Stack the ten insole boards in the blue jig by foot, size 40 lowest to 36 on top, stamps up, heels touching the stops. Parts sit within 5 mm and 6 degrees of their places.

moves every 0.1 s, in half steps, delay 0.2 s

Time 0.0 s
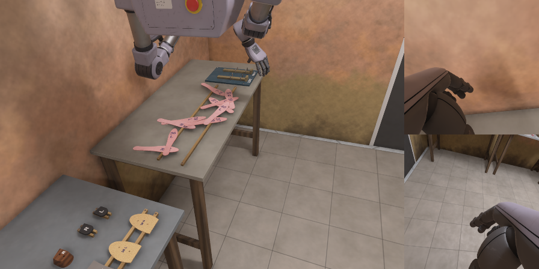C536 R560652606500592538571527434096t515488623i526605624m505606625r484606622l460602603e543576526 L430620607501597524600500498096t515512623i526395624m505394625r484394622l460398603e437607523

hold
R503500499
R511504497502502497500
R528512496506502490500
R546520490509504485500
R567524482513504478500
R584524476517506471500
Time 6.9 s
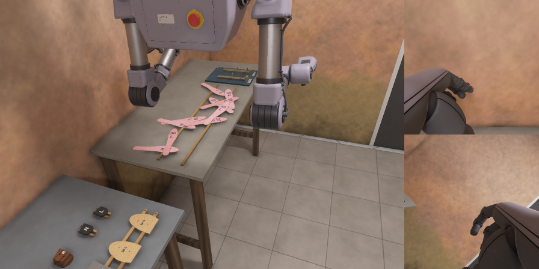C536 R599642542535579551520441578031t515515609i524578610m505543575r489540566l473538560e537616430 L429618587504579561599505487096t515512623i526395624m505394625r484394622l460398603e437618482

R500542500e500542500 L500542500e500542500
R500542500e500542500 L500542500e500542500
R500542500e500542500 L500540500e500542500
R500542500e500544500 L500542500e502544501
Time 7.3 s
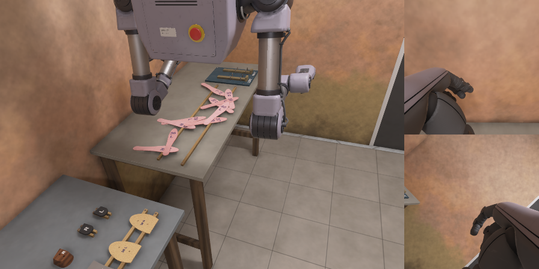C536 R599650542535579551520441578031t515515609i524578610m505543575r489540566l473538560e537623430 L429626587504579561599506487096t515512623i526395624m505394625r484394622l460398603e436625482

R500542500e500544500 L500542500e501544503
R500542500e500544500 L500542500e500544500
R500542500e500542500 L500542500e500542500
R500540500e500542500 L500540500e501542503
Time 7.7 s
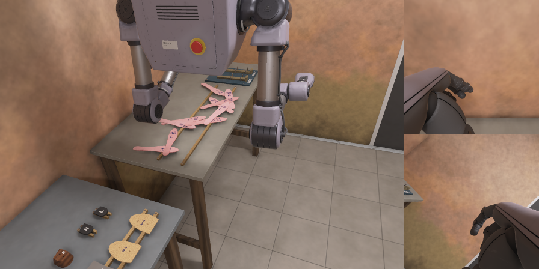C536 R599660542535579551520441578031t515515609i524578610m505543575r489540566l473538560e537634430 L429636587504579561599505487096t515512623i526395624m505394625r484394622l460398603e437636482

R500532500e500542500 L500532500e503544507
R500518500e501532498 L500518500e505534508
hold
hold
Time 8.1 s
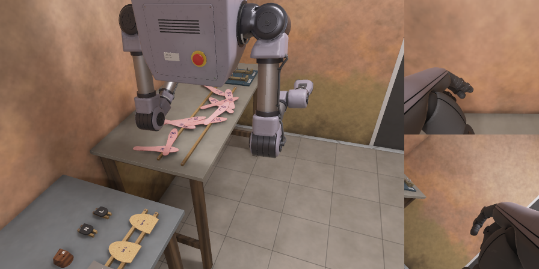C536 R599667542535579551520441578031t515515609i524578610m505543575r489540566l473538560e537642430 L429643587504579561599506487096t515512623i526395624m505394625r484394622l460398603e437645483

L500502500
hold
hold
B500500501
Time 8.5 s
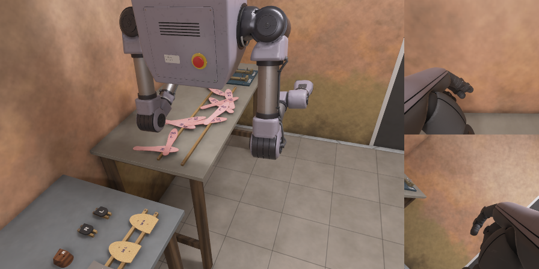C536 R599666542535579551520441578031t515515609i524578610m505543575r489540566l473538560e537642430 L429643587504579561599505487096t515512623i526395624m505394625r484394622l460398603e437645483

B499498505
B498496512
B497493520
B496491527
B495489534
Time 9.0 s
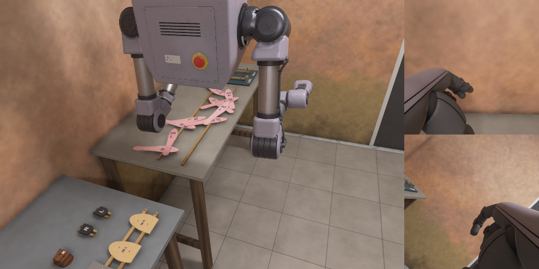C536 R598666544533579552518441579031t515515609i524578610m505543575r489540566l473538560e540642430 L427643584503579561599505489096t515512623i526395624m505394625r484394622l460398603e438645480

B495486541
B494484547
B493482552
B492480559
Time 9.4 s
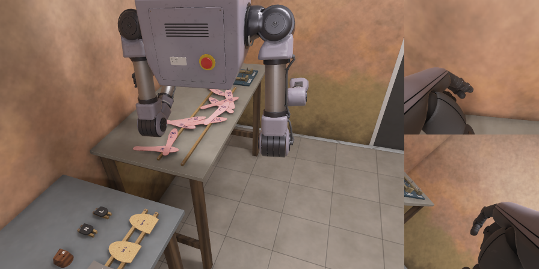C536 R594667551528579555510441580031t515515609i524578610m505543575r489540566l473538560e548642432 L419643574496579561600505499096t515512623i526395624m505394625r484394622l460398603e441645471

B492478564
B491476569
B491475572
B491474575
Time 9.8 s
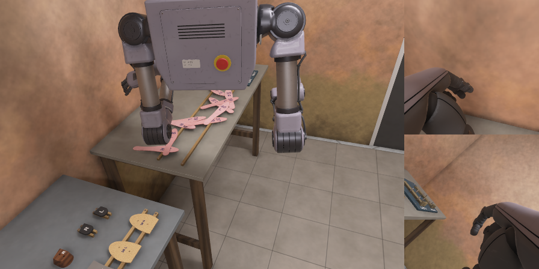C536 R586667561520579558498441581031t515515609i524578610m505543575r489540566l473538560e557642436 L410643557487579560599505514096t515512623i526395624m505394625r484394622l460398603e447645460

B490473580
B490472583
B490471585
B490471586
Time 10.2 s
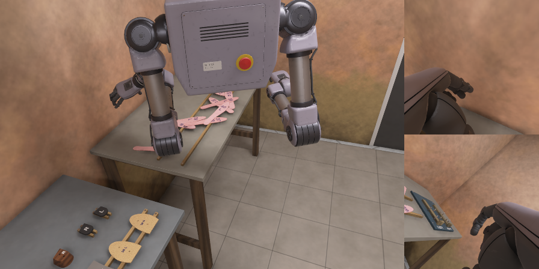C536 R573666573507579561480441578031t515515609i524578610m505543575r489540566l473538560e572642445 L402643531475579556593505535096t515512623i526395624m505394625r484394622l460398603e459645444

B489469589
B489470587
B489470587
B490471586
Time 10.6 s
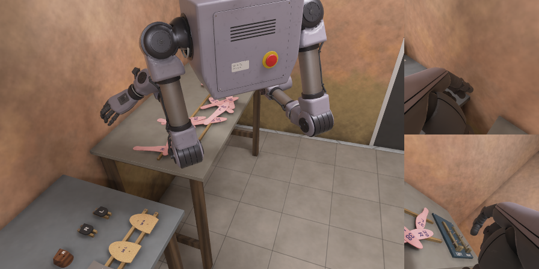C536 R552667584489579560459441569031t515515609i524578610m505543575r489540566l473538560e589642462 L400643495460579547580505560096t515512623i526395624m505394625r484394622l460398603e482645426

B490471585
B490471585
R502500501 B490471583
B490473578
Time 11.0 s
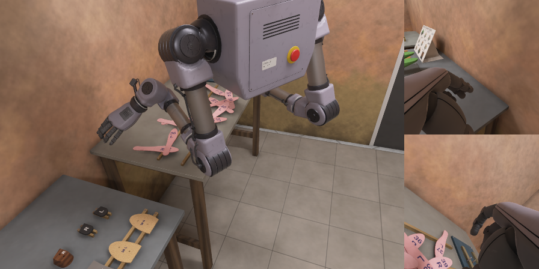C536 R532667588474579556443441557031t516515609i524578610m505543575r489540566l473538560e598642479 L407643464449579535562505578096t515512623i526395624m505394625r484394622l460398603e503645417

B490474575
B491476570
B492478566
B492480561
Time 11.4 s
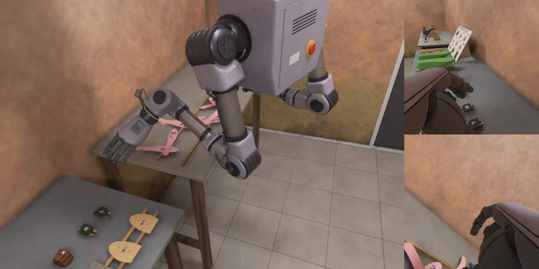C536 R514667587462579549431441543031t516515609i524578610m505543575r489540566l473538560e603642496 L420643438443579523543505590096t515512623i526395624m505394625r484394622l460398603e524645415

B493481556
B493482551
B494485544
B495487538
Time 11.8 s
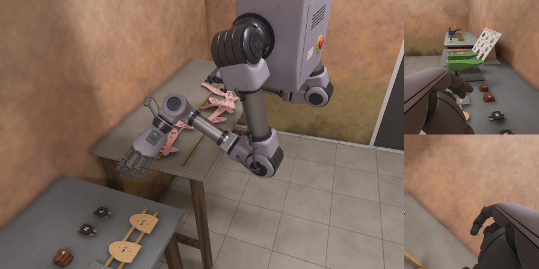C536 R501667584455579542426441531031t516515609i524578610m505543575r489540566l473538560e603642506 L432643423440579513528505596096t515512623i526395624m505394625r484394622l460398603e535645415

B496490530
B497492523
B497495518
B498497510
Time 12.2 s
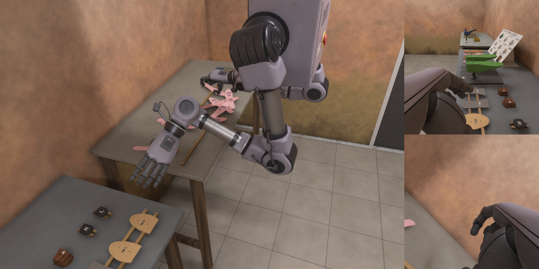C536 R492667581450579536422441522031t516515609i524578610m505543575r489540566l473538560e603642516 L443643412439579506516505598096t515512623i526395624m505394625r484394622l460398603e547645417

hold
hold
hold
hold
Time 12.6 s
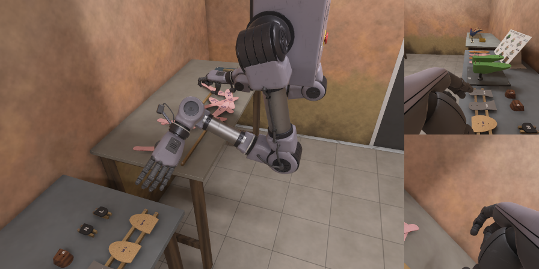C536 R490667580449579535422441520031t516515609i524578610m505543575r489540566l473538560e603642518 L445643410439579504514505599096t515512623i526395624m505394625r484394622l460398603e549645418

hold
R504504500498502496500
R506510501492506493500
R511518502487512487500
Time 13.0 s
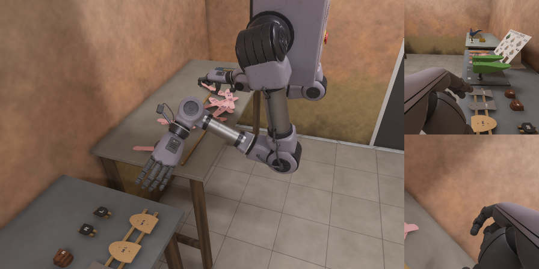C536 R490667580450579535422441520031t516515609i524578610m505543575r489540566l473538560e603642518 L445643410439579504514505599096t515512623i526395624m505394625r484394622l460398603e549645418

R515526502483516483500
R520530502479518480500
R522532502479518480500
R521532503476518481500
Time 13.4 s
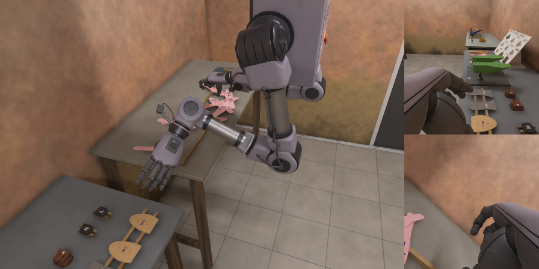C536 R494672580463588529419454535031t516515609i524578610m505543575r489540566l473538560e601643517 L445643410439579504514505599096t515512623i526395624m505394625r484394622l460398603e549645418

R521532503476518481500
R520532505475518483500
R521530503475516483500
R521532503474516485500
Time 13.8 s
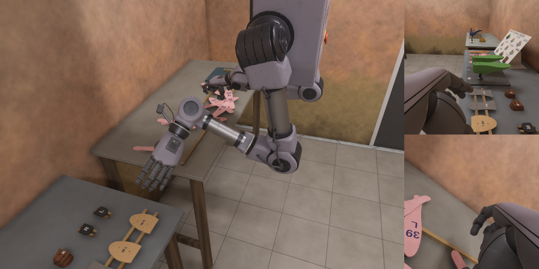C536 R499679581477596517419472552031t516515609i524578610m505543575r489540566l473538560e599643518 L445643410439579504514505599096t515512623i526395624m505394625r484394622l460398603e549645418

R520530505476516486500
R514522504483514490500
R510514503488508493500
R506508501493504496500
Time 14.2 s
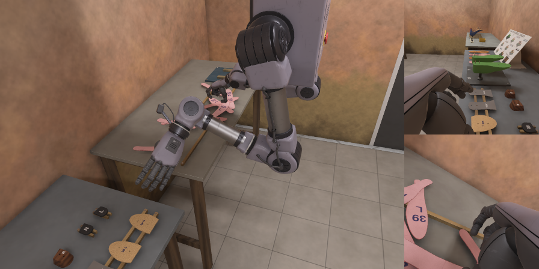C536 R504685581488599503424489564031t515515609i524578610m505543575r489540566l473538560e598644523 L445643410439579504514505599096t515512623i526395624m505394625r484394622l460398603e549645418

hold
hold
hold
R498508499
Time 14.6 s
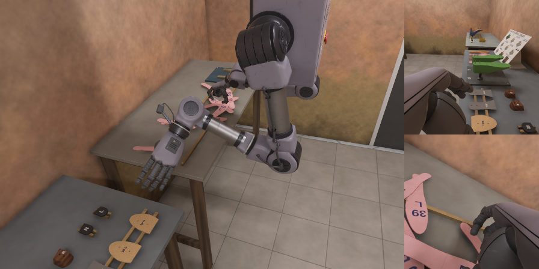C536 R504686581490599500425492566031t516515609i524578610m505543575r489540566l473538560e598644524 L445643410439579504514505599096t515512623i526395624m505394625r484394622l460398603e549645418

R498520499
R501536498
R501548498
R501554498
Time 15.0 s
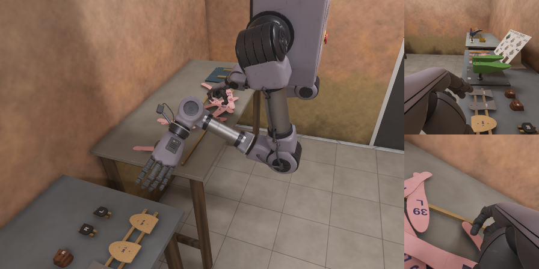C536 R504689581490599500425492566031t516515609i524578610m505543575r489540566l473538560e597644524 L445643410439579504514505599096t515512623i526395624m505394625r484394622l460398603e549645418

R501554498
R500544500
R500534500
R500520500
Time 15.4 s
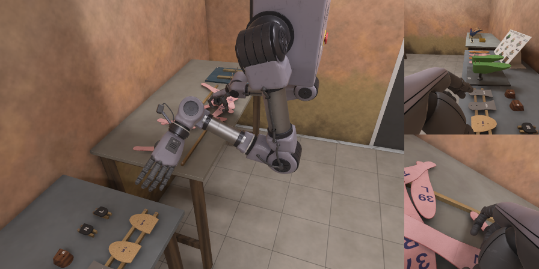C536 R505700581490599500425493566031t515515609i524578610m505543575r489540566l473538560e596644522 L445643410439579504514505599096t515512623i526395624m505394625r484394622l460398603e549645418

R500510500
R500504500
hold
hold
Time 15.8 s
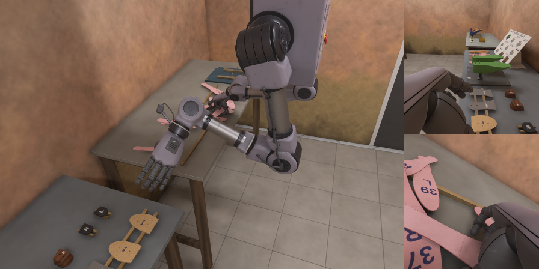C536 R504704581490599500425492566031t516515609i524578610m505543575r489540566l473538560e595645522 L445643410439579504514505599096t515512623i526395624m505394625r484394622l460398603e549645418

Rt500501499i500498499
Rt500505499i500495499
hold
Ri500495500
Rt500505500i500495500
Ri500495500
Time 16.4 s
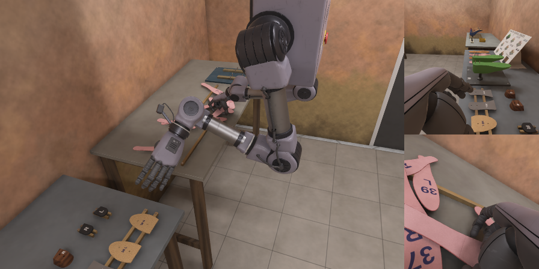C536 R504704581490599500425492566025t516519609i523574609m505543575r489540566l473538560e595645522 L445643410439579504514505599096t515512623i526395624m505394625r484394622l460398603e549645418

Rt500501500i500499500
Rt500502499i500497499m500500499r500500499l500500499
Rt501505498i500494498m500500497r500500497l500500497
Rt501508498i500492497
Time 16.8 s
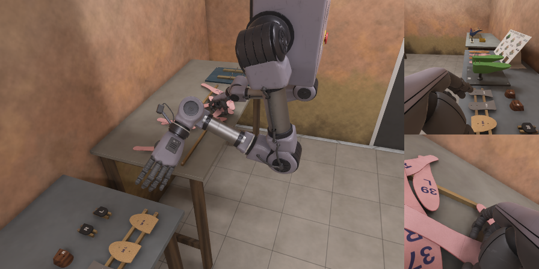C536 R504704581490599500425492566021t515521609i523571610m505543575r489540566l473538560e595645522 L445643410439579504514505599096t515512623i526395624m505394625r484394622l460398603e549645418

R500500500500498500500t501505499i500495498m500500497r500500497
R502498501i500497499m500500497r500500497l500500498
R502490501t500503500m500500497l500500498
R500472500m500500497r500501498
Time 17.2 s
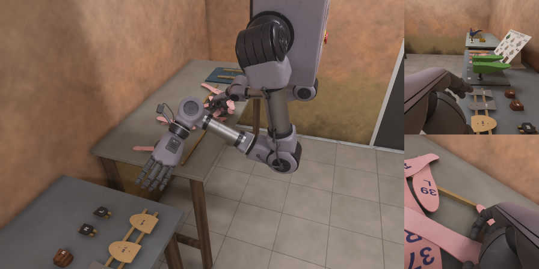C536 R504703581490599500425492565019t516522608i523569609m505543572r489540563l473538557e595645522 L445643410439579504514505599096t515512623i526395624m505394625r484394622l460398603e549645418

R500454500l500501499
R500442500503496499500t500503499l500501499
R501440503508490498500m500500499r500500499l500501499
R501448505515482498500t500502499m500501498l500501498
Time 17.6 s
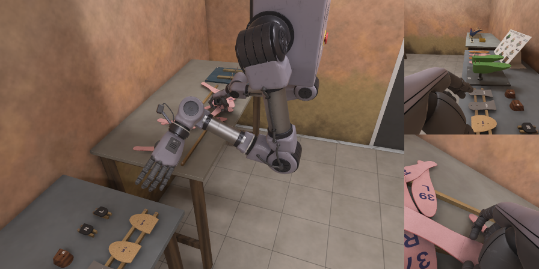C536 R504698581490599500424492565018t516523609i523569609m505544568r488541560l473538555e597644523 L445643410439579504514505599096t515512623i526395624m505394625r484394622l460398603e549645418

R502458508520476498500r500501498
R502466508522472499500
R502468508523470500500
R502470508525472501500
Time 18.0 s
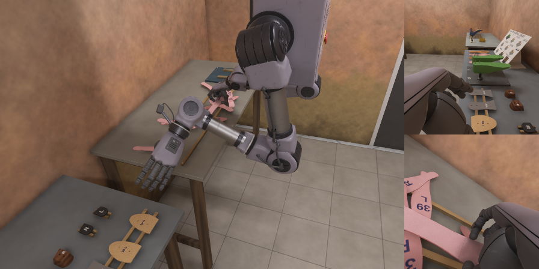C536 R505686582490599510416486552019t516523608i523569609m505544566r488542559l472539553e601643525 L445643410439579504514505599096t515512623i526395624m505394625r484394622l460398603e549645418

R502472508524472503500t500503499m500500499
R502470508523470504500
R505468510523470504500
R505468510522470506500
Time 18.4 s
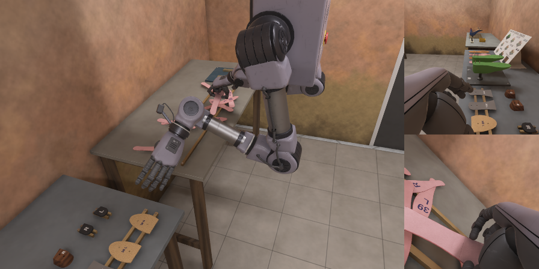C536 R505681584487596523408479534019t516523608i523569609m505545566r488542558l472539553e605642527 L445643410439579504514505599096t515512623i526395624m505394625r484394622l460398603e549645418

R504470509524470507500t500502499
R504472512523470509500
R507472511522470511500t500503499
R506470513521472512500
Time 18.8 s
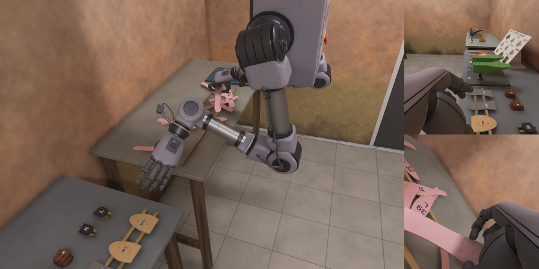C536 R506673587475590537404471506019t516523608i523569609m505544565r488542558l472539553e615635537 L445643410439579504514505599096t515512623i526395624m505394625r484394622l460398603e549645418

R505472510521474512500
R503478507515478509500
R502486504509484508500
R501492503504492505500
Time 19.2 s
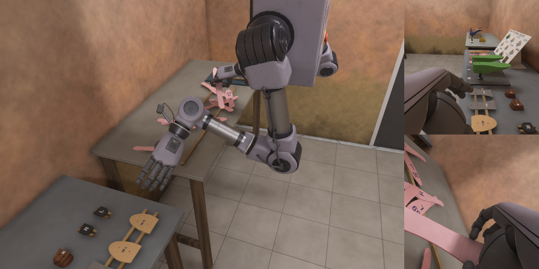C536 R506667589460581543408464482019t515523608i523569609m505544565r488542558l472539553e624627548 L445643410439579504514505599096t515512623i526395624m505394625r484394622l460398603e549645418

hold
hold
hold
B501498500
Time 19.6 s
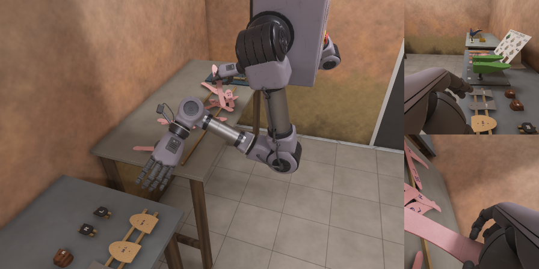C536 R506665590456579543410463476019t515523608i523569609m505544565r488542558l472539553e625625551 L445643410439579504514505599096t515512623i526395624m505394625r484394622l460398603e549645418

B503491500
B505480500
B508468500
B511458500
B513451501
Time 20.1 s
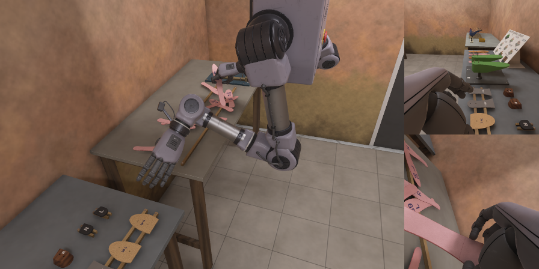C536 R507666597456579543410463476019t515523608i523569609m505544565r488542558l472539553e626625558 L446643417439579504514506599096t515512623i526395624m505394625r484394622l460398603e550645425

B515443501
B517439501
B518434501
B518434501
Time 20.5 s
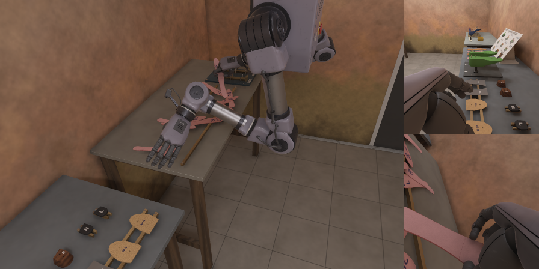C536 R511666620456579543410463476019t515523608i523569609m505544565r488542558l472539553e630625582 L450643440439579504514506599096t515512623i526395624m505394625r484394622l460398603e554645448

B518432500
B517435500
B516439501
B515445501
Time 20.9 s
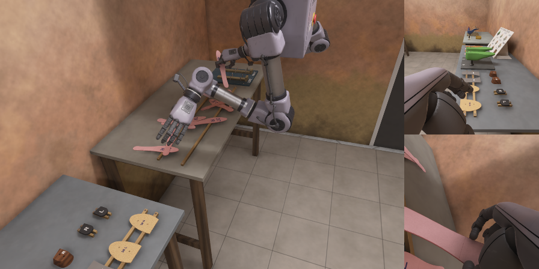C536 R515665646456579543410463476019t515523608i523569609m505544565r488542558l472539553e633625603 L454643466439579504514505599096t515512623i526395624m505394625r484394622l460398603e557645470

B513452501
B511460500
B508470500
B505479500
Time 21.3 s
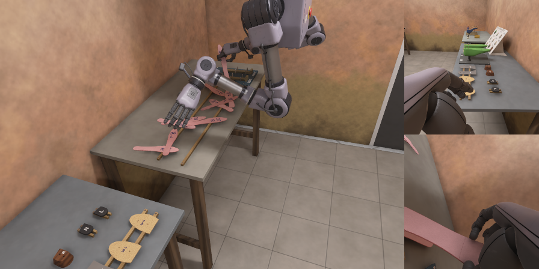C536 R518665669455579543411463475019t515523608i523569609m505544565r488542558l472539553e636625628 L458643488439579504513505599096t515512623i526395624m505394625r484394622l460398603e561645494

B503490500
hold
hold
hold
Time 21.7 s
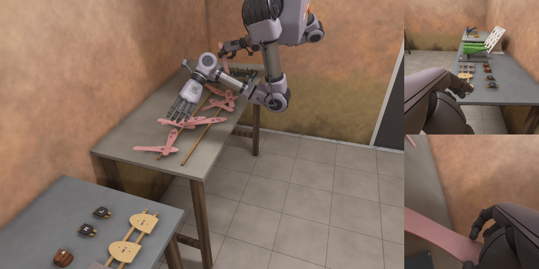C536 R519665676455579543411463475019t515523608i523569609m505544565r488542558l472539553e638625638 L459643496439579504513505599096t515512623i526395624m505394625r484394622l460398603e562645504

hold
hold
hold
R501504503497494498500
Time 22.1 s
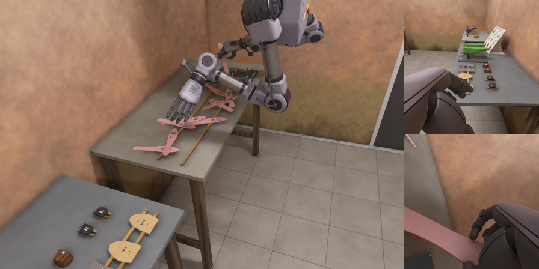C536 R519665676455579543411463476019t515523608i523569609m505544565r488542558l472539553e638625637 L459643495439579504513505599096t515512623i526395624m505394625r484394622l460398603e562645504

R501510505492488493500
R502518513489480487500
R501524514486474485500
R501526517485470482500
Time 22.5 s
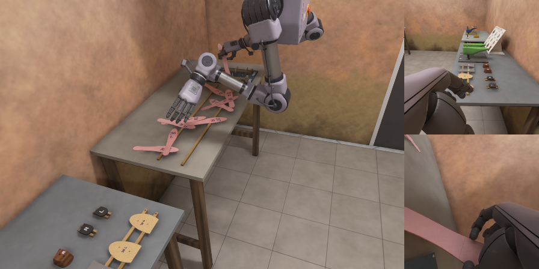C536 R519668677456583535411466470019t515523608i523569609m505544565r488542558l472539553e638620646 L459643495439579504513505599096t515512623i526395624m505394625r484394622l460398603e562645504

R503528518485470479500
R502528515486470477500m500500501
R502528513486470477500r500499501l500500501
R499528513487468476500m500499502
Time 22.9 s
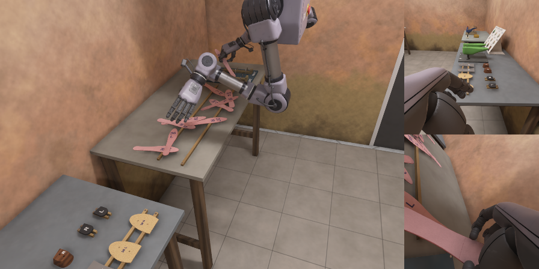C536 R520673679461590520414473456019t515523608i523569609m505544565r488542558l472539553e634612661 L459643496439579504513505599096t515512623i526395624m505394625r484394622l460398603e562645504

R499526513487468476500r500499502
R500528512488468477500m500500502
R500528512491468476500m500500501l500499501
R499530513493468473500
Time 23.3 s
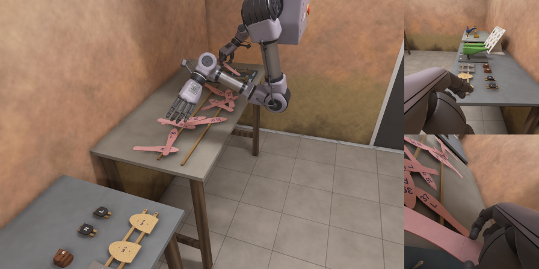C536 R520679682474596505422482440018t515523608i523569609m505544567r488541560l472539554e624613667 L459643495439579504513506599096t515512623i526395624m505394625r484394622l460398603e562645504

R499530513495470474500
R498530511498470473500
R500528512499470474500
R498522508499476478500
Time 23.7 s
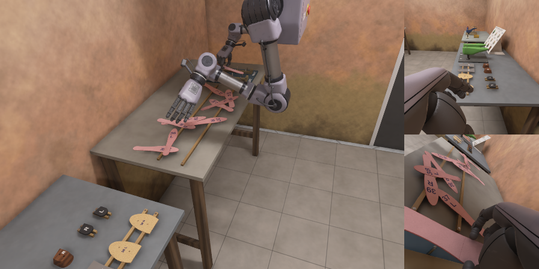C536 R521686684491600496435491424019t515523608i523569609m505544568r488541560l473538555e607624665 L459643495439579504513506599096t515512623i526395624m505394625r484394622l460398603e562645504

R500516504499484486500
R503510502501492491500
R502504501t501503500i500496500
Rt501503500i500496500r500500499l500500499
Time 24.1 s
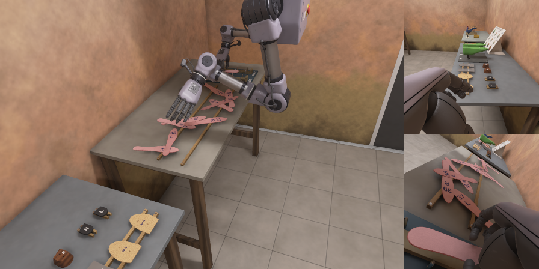C536 R521690685505600495448498415015t516525607i523566608m505544568r488541560l473538555e591630661 L459643495439579504513506599096t515512623i526395624m505394625r484394622l460398603e562645504

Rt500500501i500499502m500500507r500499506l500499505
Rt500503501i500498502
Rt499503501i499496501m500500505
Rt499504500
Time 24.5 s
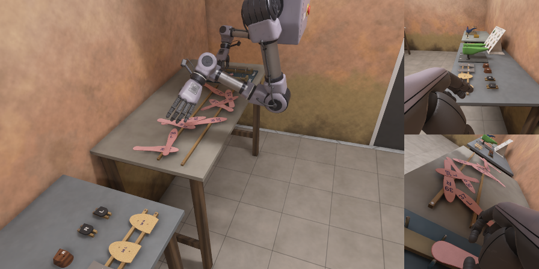C536 R521690686505600495448499415011t516527608i522564610m505543573r489540565l473537558e590630661 L459643495439579504513505599096t515512623i526395624m505394625r484394622l460398603e562645504

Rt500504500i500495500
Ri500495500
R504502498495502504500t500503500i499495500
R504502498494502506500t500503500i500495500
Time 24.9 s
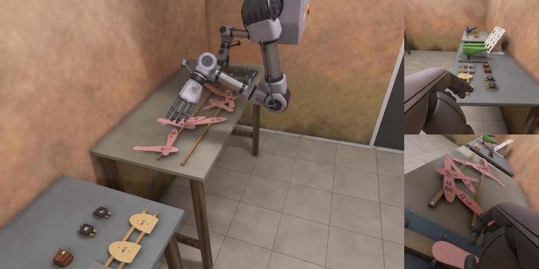C536 R521690685505600495448499415005t515531608i522559610m505544574r489540566l473537560e590630661 L459643495439579504513505599096t515512623i526395624m505394625r484394622l460398603e562645504

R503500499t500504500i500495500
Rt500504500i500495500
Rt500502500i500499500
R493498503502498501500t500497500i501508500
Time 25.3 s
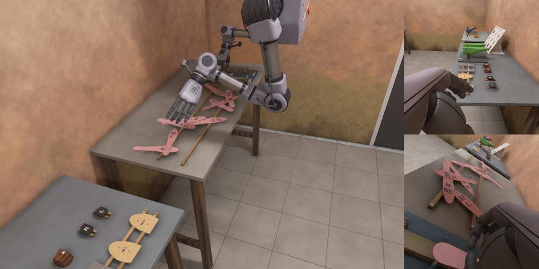C536 R521690685503600493447495415000t516536609i521551610m505544574r489540566l473537560e592629662 L459643495439579504513505599096t515512623i526395624m505394625r484394622l460398603e562645504

R481494508506496501500t500493500i501512500
R464494513505494499500t500490501i502514500
R448496520504492493500t500489501i501512500
R440502522499492486500t500489499i501512500
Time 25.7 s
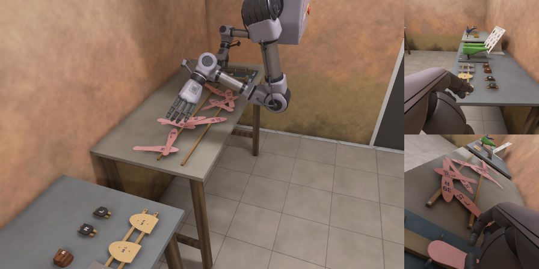C536 R518689687503600496449498414007t516530609i522562610m505544574r489540566l473537560e587630661 L459643495439579504513506599096t515512623i526395624m505394625r484394622l460398603e562645504

R439508524495492481500t500489500i501511500
R445512521492492479500t500491500i501508500
R457510516492494481500t500495500
R473504507496494488500
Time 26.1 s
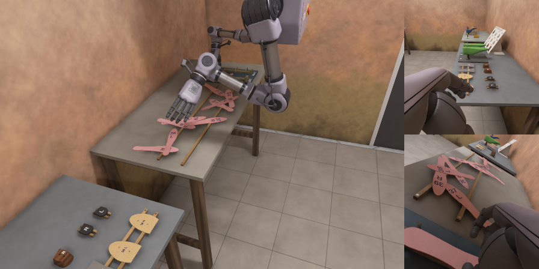C536 R507691691515599493454500411027t516517609i524576610m505544574r489540566l473537560e559624661 L459643495439579504513506599096t515512623i526395624m505394625r484394622l460398603e562645504

R490500501499496495500
hold
hold
hold
